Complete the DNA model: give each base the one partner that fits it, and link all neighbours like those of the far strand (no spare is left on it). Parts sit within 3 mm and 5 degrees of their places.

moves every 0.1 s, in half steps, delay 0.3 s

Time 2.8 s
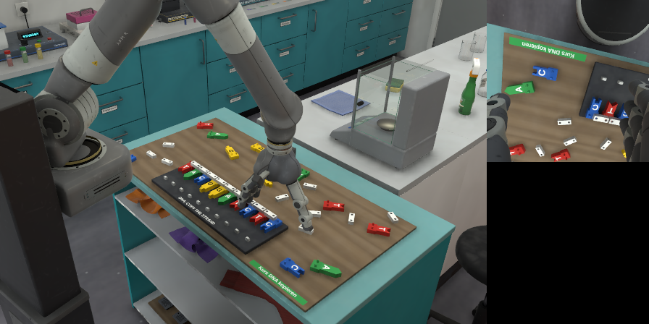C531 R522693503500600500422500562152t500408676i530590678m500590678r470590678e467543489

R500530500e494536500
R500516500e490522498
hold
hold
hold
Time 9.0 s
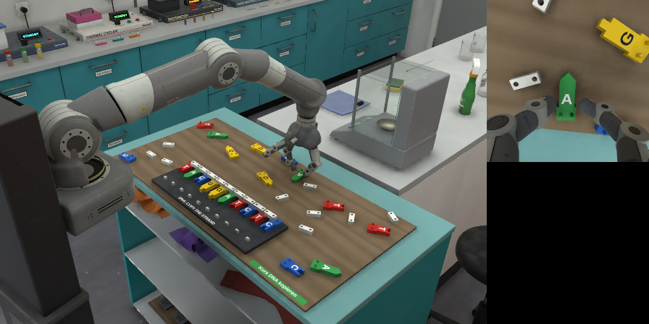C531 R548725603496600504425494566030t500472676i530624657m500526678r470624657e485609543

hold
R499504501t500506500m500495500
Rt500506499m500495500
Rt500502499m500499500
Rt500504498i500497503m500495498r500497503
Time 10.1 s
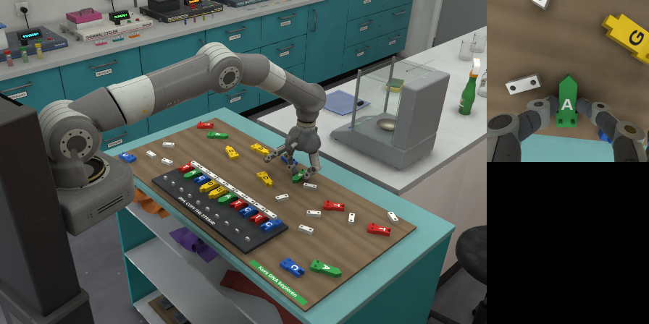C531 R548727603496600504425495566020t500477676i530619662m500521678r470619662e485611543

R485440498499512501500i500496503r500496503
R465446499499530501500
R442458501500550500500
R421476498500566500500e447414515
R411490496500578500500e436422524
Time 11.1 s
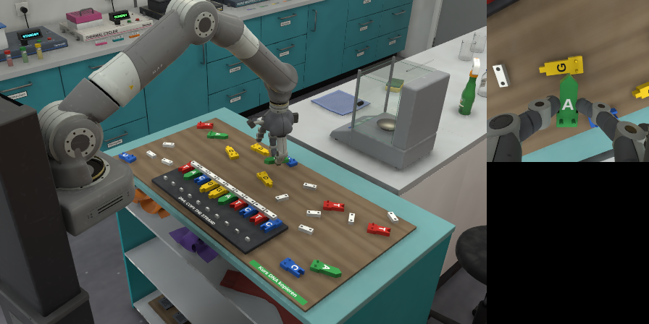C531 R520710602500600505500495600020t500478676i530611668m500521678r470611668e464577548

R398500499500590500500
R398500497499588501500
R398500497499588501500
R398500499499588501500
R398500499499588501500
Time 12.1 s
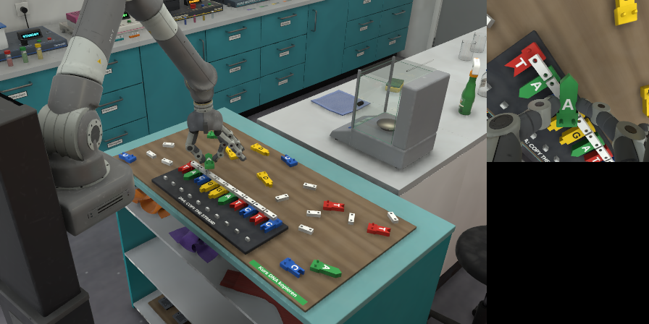C531 R463710601505600499599495485020t500478676i530611668m500521678r470611668e414563563

R429520499500562500500
R451526498500542500500
R475528498500522500500
R493526501500508500500
R499520501
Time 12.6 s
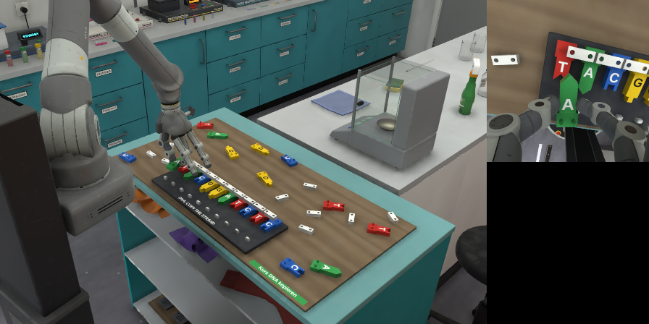C531 R441714600504600496569495428020t500478676i530611668m500521678r470611668e392567566

R499510501
R499504499501500501500
hold
hold
hold
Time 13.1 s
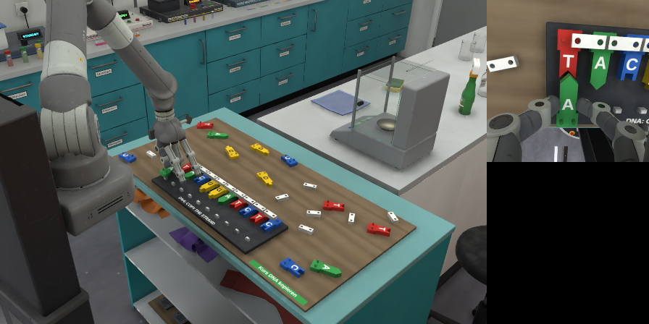C531 R440719600503600496566495425020t500478676i530611668m500521678r470611668e392570568

R500500503499502499500
R500502506
R500506503
R500510500
R501510501
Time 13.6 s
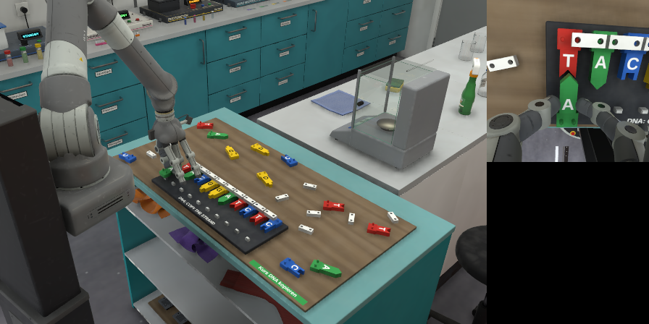C531 R440719601504600496566494425020t500478676i530611668m500521678r470611668e391570568

R501510501
R500510500
R501510499
R500508500
R500506500
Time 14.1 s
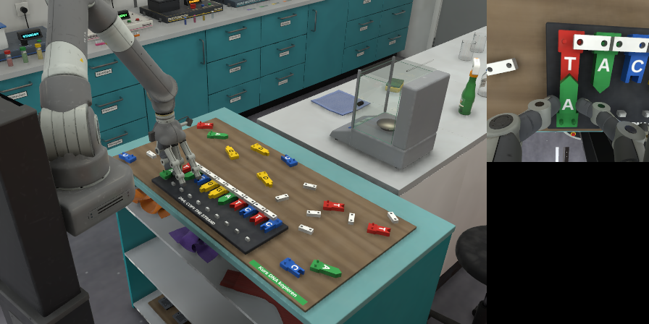C531 R440722601503600496566494425020t500478676i530611668m500521678r470611668e392572570

hold
hold
Rt500502500
Rt500501500m500499500
Rt500499500m500501500
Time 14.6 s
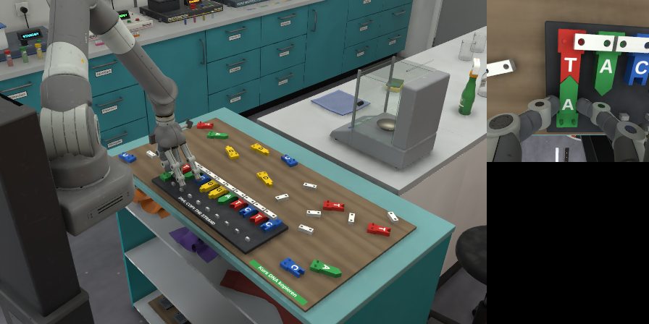C531 R440723601503600496566495425020t500478676i530611668m500521678r470611668e393573570

Rt500498500m500502500
Rt500497500m500502500
Rt500498500
R500500500t500497500m500502500
R500496500t500497500m500501500
R500490500t500496500m500501500
R500480500i500506496r500506496
R501468499i500510493m500501500r500510493
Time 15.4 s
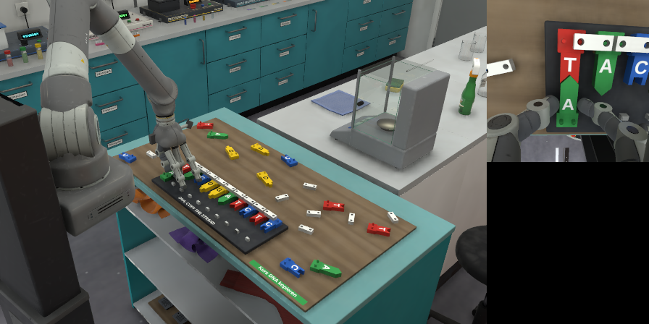C531 R440723601503600496566495425026t500475676i530611668m500524678r470611668e393573570

R510458496499496499500i500510492r500510492
R525454492497488500500i500507494r500507494
R552460483499474501500i500505496r500505496
R579472475500462500500
R603486468500452500500i500504496r500504496
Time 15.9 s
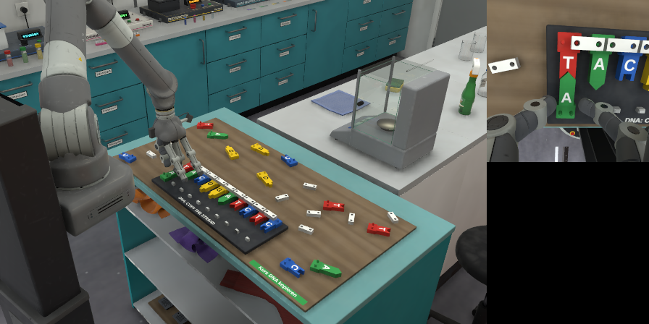C531 R442714600504600495569494428030t500472676i530619662m500525678r470619662e392567566

R618496465500444500500
R624500462501442501500
R626500461501442501500
R626498461500440500500
R623500461500440500500
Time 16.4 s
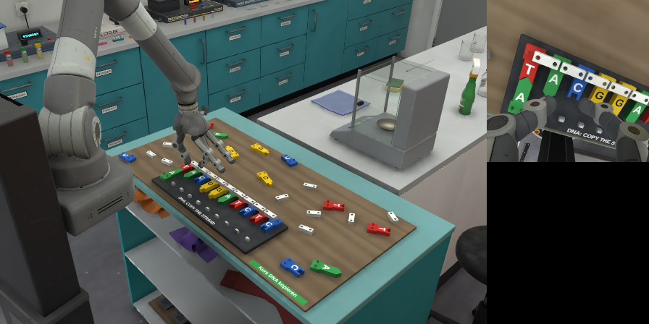C531 R467710593505600497592494462030t500472676i530624657m500525678r470624658e417562561

R623500461500440500500
R626500461500440500500
R626500461501442499500
R626500461501442499500
R624500459500440500500
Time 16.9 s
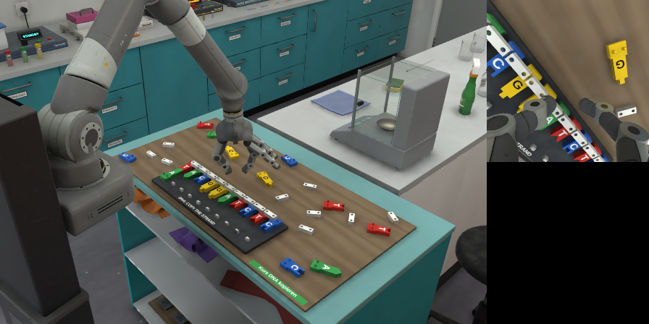C531 R506710581505600500597495525030t500472676i530624657m500525678r470624657e446565552

R626498461500440500500
R624500462503442500500
R624500462503440500500
R623504461501442499500e572566458
R617510463501444499500
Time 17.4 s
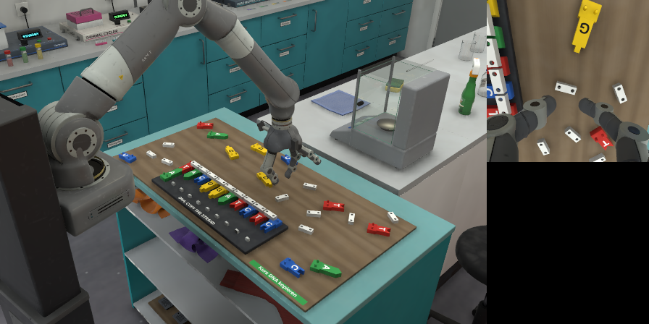C531 R541710570503600503568495574030t500472676i530624657m500525678r470624657e471575538

R597520470501452499500
R577526475500464497500
R548530487500478497500
R521530497500490497500
R506524500
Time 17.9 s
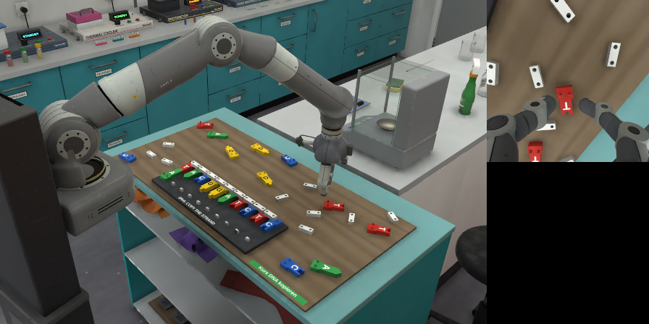C531 R568713561500600505528495596030t500472676i530624657m500525678r470624657e489596528

R501516501
R499508501
R499502501500500500500
hold
R500500500
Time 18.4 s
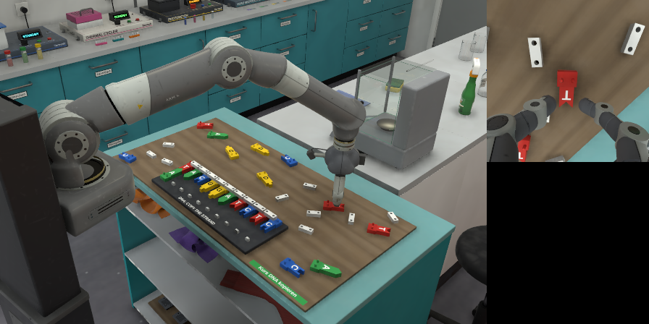C531 R572720560501600505521495598030t500472676i530624657m500525678r470624657e491602527

R500502500
R499508499
R499516499
R499522499
R500526500
R500522500
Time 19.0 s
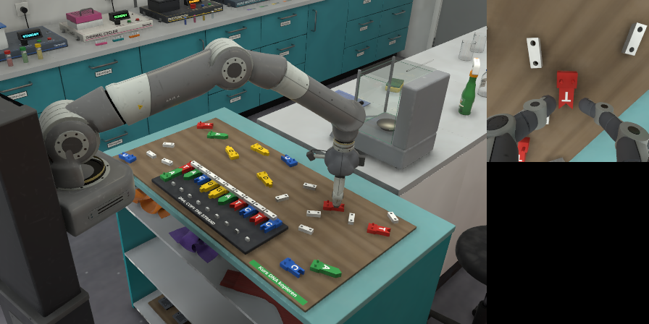C531 R572721560501600505521495598030t500472676i530624657m500525678r470624657e491603527

R500516500t500505500m500495500
R500508500m500494500
Rt500505500
Rt500505500m500494500
Rt500501499m500498499
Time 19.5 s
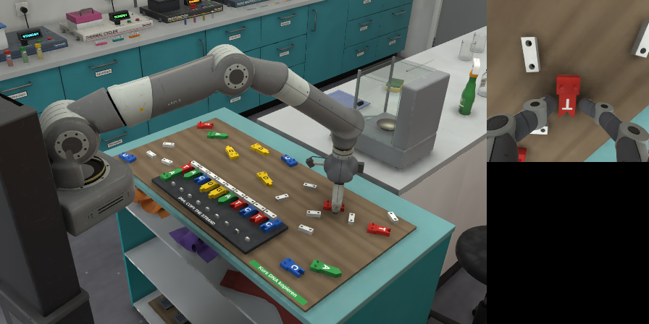C531 R572727560501600505521495598026t500473676i530624657m500523678r470624657e492607527

Rt500503499i500496503m500494498r500496503
Ri500494505r500494505
Rt500504499i500494505m500494498r500494505
R499496501i500495504r500495504
R499488501i500494505r500494505
R500472500t500504499i500494505r500494505
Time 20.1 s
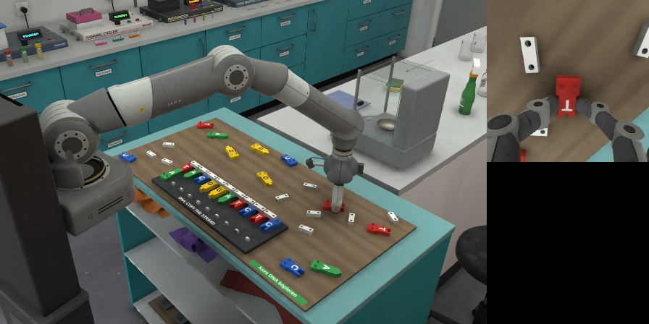C531 R572727560501600505521495598020t500476676i530620661m500520678r470619661e492607527

R499458499i500494504r500494504
R489446502500498500500
R474442507500494500500
R447450515500488500500
R418464522501482501500
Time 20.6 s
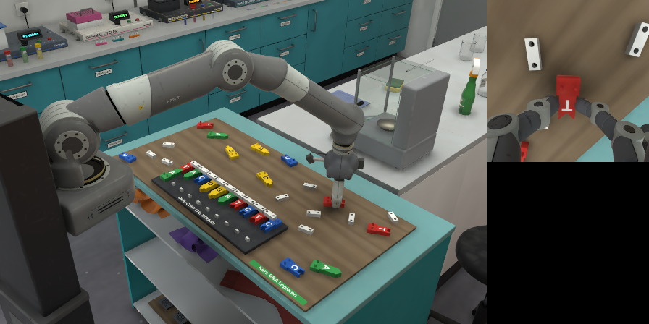C531 R571718560501600505521495598020t500476676i530611667m500520678r470611667e490599527

R392480529499476501500
R376492532499474501500
R369500533499472501500
R368500534499472501500
R368500534499472501500
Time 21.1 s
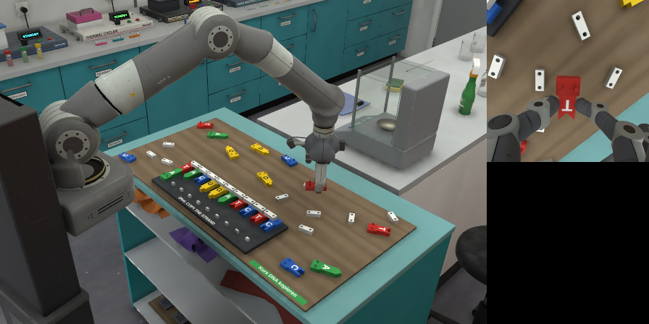C531 R547710567501600505502495600020t500476676i530611667m500520678r470611667e479578528

R368500534500472503500
R369500533500472503500
R369500533499472501500
R370500535499472501500
R369500536501472501500
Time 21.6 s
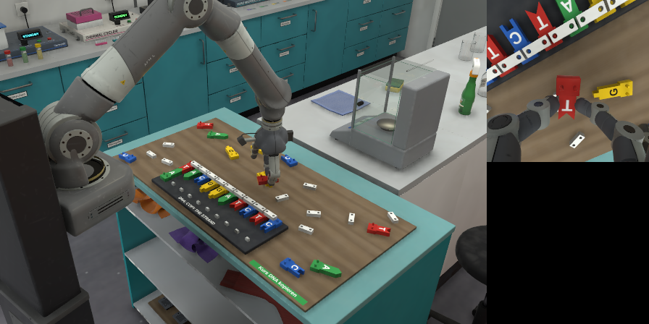C531 R510710576499600505475495597020t500476676i530611667m500520678r470611667e464564532

R368498534501472501500
R369500533499472501500
R370504535499472501500
R378508534500474500500
R399516525500480500500e455500537
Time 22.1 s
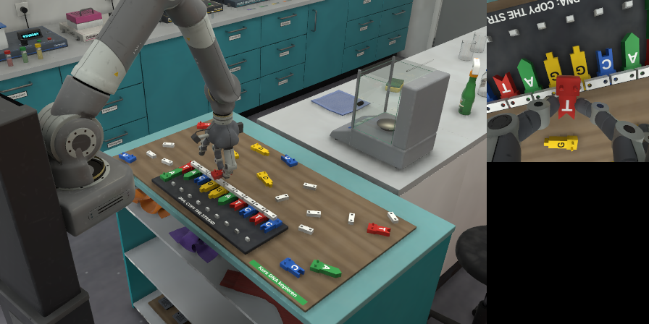C531 R473710585498600504450495586020t500476676i530611667m500520678r470611667e449556538

R421524519500484503500e468508536
R452528513500490503500e487516530
R478528506500494500500e499518523
R493522501e505514514
R497514500e505510509
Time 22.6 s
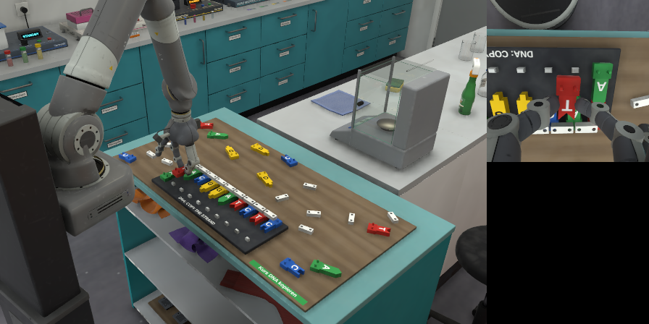C531 R449714592497600503435495576020t500476676i530611667m500520678r470611667e438557548

R501506501e504504504
Re503502500
R500500500
hold
hold
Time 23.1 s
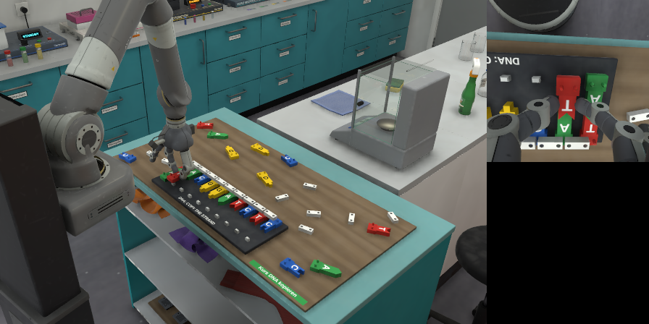C531 R447719592497600503434496575020t500476676i530611667m500520678r470611667e439560551

R500502497
R500506497499498501500
R500508497
R501508499
R503510500
R501510501
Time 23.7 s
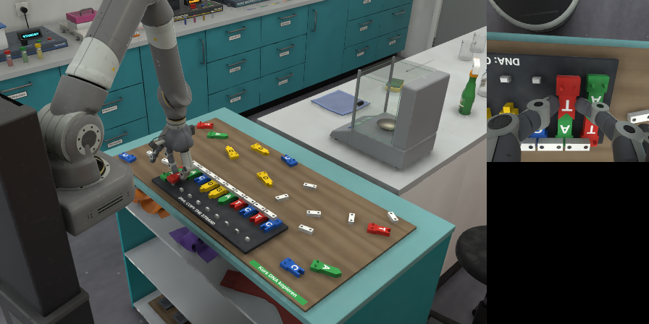C531 R447720592497600503433496575020t500476676i530611667m500520678r470611667e440560551

R500510500
R499510499
R500508500
R500506500
R500502500
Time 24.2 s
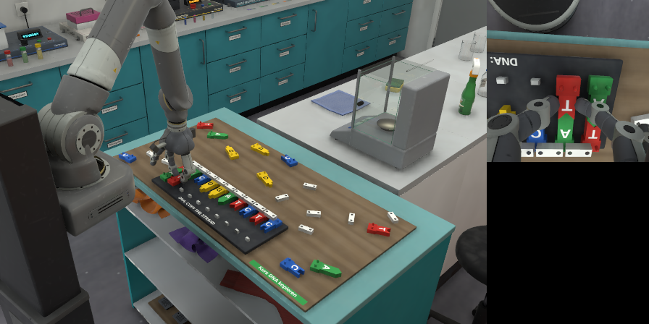C531 R448722592497600503434496575020t500476676i530611667m500520678r470611667e441563553

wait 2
Rt500502499m500497499
Rt500499500m500499500
Rt500498500m500502500
Rt500497500m500503500
Rt500498500
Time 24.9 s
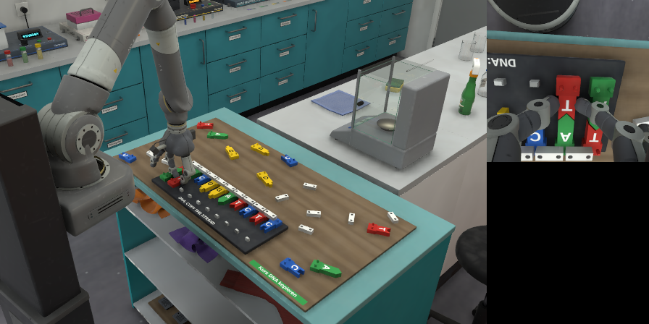C531 R447723592497600503434496575020t500476676i530611667m500520678r470611667e441563553

hold
R500498500t500498500m500504500
R500496500t500498500
R500486500m500505500
R500472500m500504501
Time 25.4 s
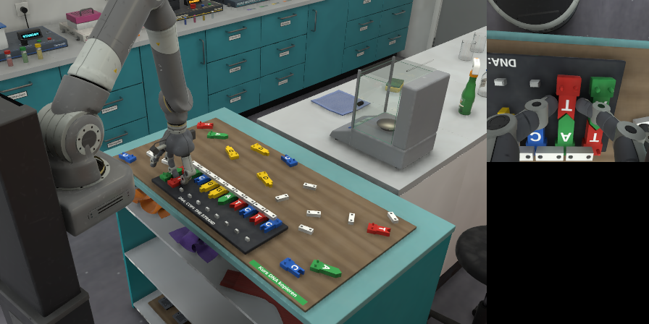C531 R448723592497600503434496575024t500474676i530611667m500521678r470611667e441563553

R504460504500498500500i500506496m500502500r500506496
R511454512500492500500i500509493r500510493
R525458528500480500500i500510493r500510493
R544466552500464500500i500508494r500508494
R561480575500450500500i500506496m500499500r500505496
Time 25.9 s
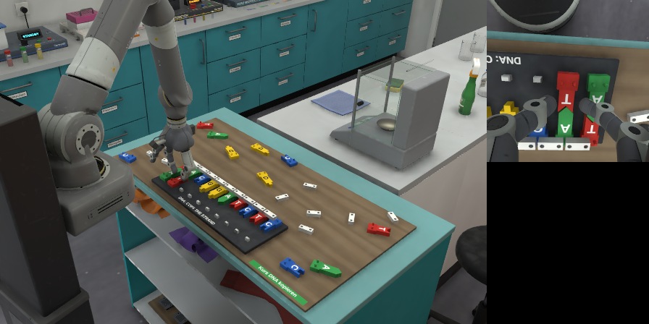C531 R448716593497600503432496573031t500472676i530613666m500526678r470613666e439558548

R574494590500438503500e555550520
R581500597501432501500e559564528
R580500600500430500500i500501499r500501499
R579502598501430499500
R578506597503432500500
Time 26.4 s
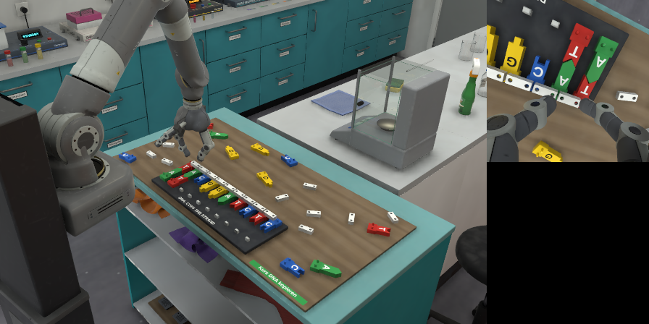C531 R463710611495600501407495537030t500472676i530624657m500525678r470624658e452567550

R571514587503440500500
R559522570501452499500
R541528552503464497500
R522530531503480497500
R509528513501492499500
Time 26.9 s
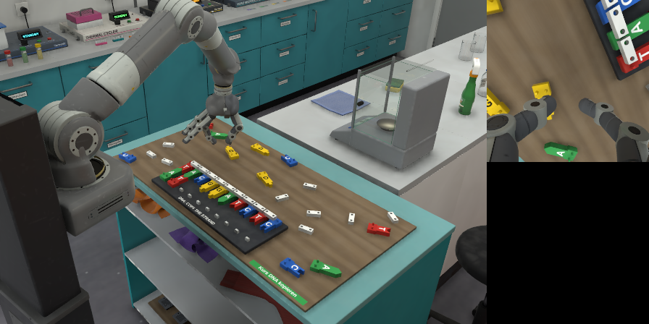C531 R485713638494600497404493472030t500472676i530625657m500525678r470624657e463592560

R504522504
R501514501
R500506500501500499500
hold
hold
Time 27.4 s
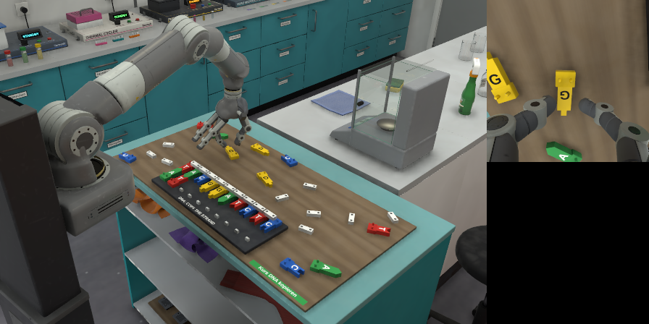C531 R489720642495600497408494462030t500472676i530625657m500525678r470624657e463601564

R500506500
R501516501
R501524501
R501526501
R500522500
